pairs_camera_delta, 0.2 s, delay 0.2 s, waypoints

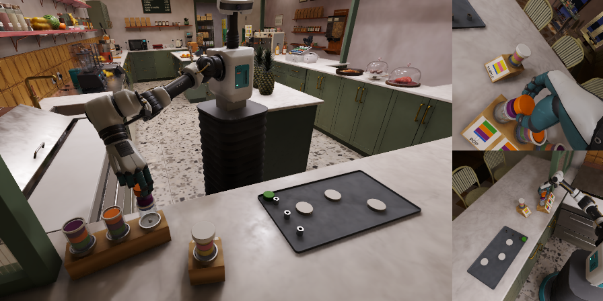R -231 102 621, 2 88 48, 67 34 -65, 35, tips 16 21 124, 24 70 125, 6 70 125, -10 43 56, -22 42 51. Base. Camera 580, -2 -88 -48

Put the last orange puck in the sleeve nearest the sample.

position x=+3 y=+33 z=+18 rotation rx=-0.3 ry=-0.3 rz=-0.2 grip=-16 thumb thumb_x=+4 thumb_y=+42 thumb_z=-17 index index_x=-2 index_y=-21 index_z=-7 middle middle_x=+0 middle_y=-22 middle_z=-9 ring ring_x=+0 ring_y=+0 ring_z=+1 little little_x=+0 little_y=-1 little_z=+1
